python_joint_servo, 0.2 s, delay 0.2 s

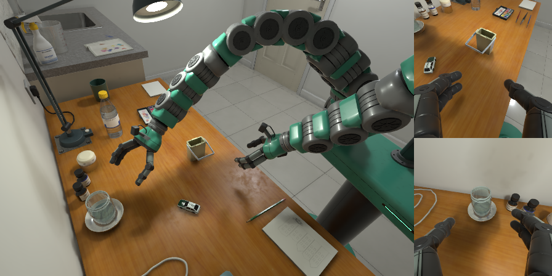R joints 6 18 10 20 77 11 -29, 879 -257 880, 73 40 -56, 49 -87 1, 100, tips 0 -59 145, 12 58 147, -12 58 147. L joints -39 7 10 35 1 -8 63, 495 -197 883, 45 -54 -71, -77 -64 0, 75, tips 0 46 145, 12 -45 147, -12 -45 146. Camera 824 224 1415, -29 -68 -67, -93 36 4
right.servo_j([0.105, 0.306, 0.169, 0.349, 1.342, 0.185, -0.507])
right.gripper.move(0.100)
right.move_thumb(0.000, -0.059, 0.145)
right.move_index(0.012, 0.058, 0.147)
right.move_middle(-0.012, 0.058, 0.147)
left.servo_j([-0.686, 0.124, 0.173, 0.606, 0.025, -0.137, 1.099])
left.gripper.move(0.075)
left.move_thumb(0.000, 0.046, 0.145)
left.move_index(0.012, -0.045, 0.147)
left.move_middle(-0.012, -0.045, 0.146)

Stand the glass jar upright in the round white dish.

right.servo_j([0.371, 0.293, -0.068, 0.366, 1.639, 0.229, -0.530])
right.move_thumb(0.000, -0.060, 0.145)
right.move_index(0.012, 0.059, 0.146)
left.servo_j([-0.690, 0.124, 0.171, 0.606, 0.029, -0.138, 1.101])
left.move_middle(-0.012, -0.046, 0.146)
